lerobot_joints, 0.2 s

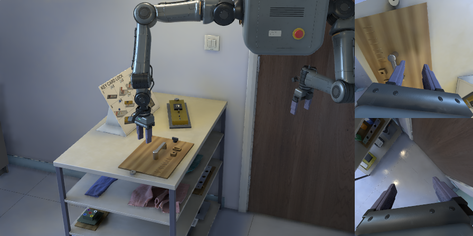R joints -34 6 -20 123 33 -82 127, 235 -176 107, 9 7 -99, 63 -78 1, 94. L joints 5 92 -121 95 27 -3 48, -104 593 91, 0 0 -100, 64 77 0, 45. Torso joints 608. Base. Camera -1853 307 1040, 90 7 -43, 7 -100 -1
{"right_j1.pos": -34.0, "right_j2.pos": 5.9, "right_j3.pos": -19.9, "right_j4.pos": 123.4, "right_j5.pos": 33.3, "right_j6.pos": -81.7, "right_j7.pos": 127.0, "right_grip.pos": 100, "left_j1.pos": 4.5, "left_j2.pos": 91.5, "left_j3.pos": -121.4, "left_j4.pos": 95.3, "left_j5.pos": 26.9, "left_j6.pos": -3.3, "left_j7.pos": 48.1, "left_grip.pos": 48, "t1.pos": 607.7, "forward.pos": 0.0, "left.pos": 0.0, "turn_left.pos": 0.0}

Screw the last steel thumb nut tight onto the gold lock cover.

{"right_j1.pos": -34.1, "right_j2.pos": 5.9, "right_j3.pos": -19.9, "right_j4.pos": 123.4, "right_j5.pos": 33.3, "right_j6.pos": -81.7, "right_j7.pos": 127.0, "right_grip.pos": 100, "left_j1.pos": -1.9, "left_j2.pos": 85.8, "left_j3.pos": -126.3, "left_j4.pos": 88.1, "left_j5.pos": 38.0, "left_j6.pos": -2.8, "left_j7.pos": 58.1, "left_grip.pos": 48, "t1.pos": 607.7, "forward.pos": 0.0, "left.pos": -0.1, "turn_left.pos": 0.0}
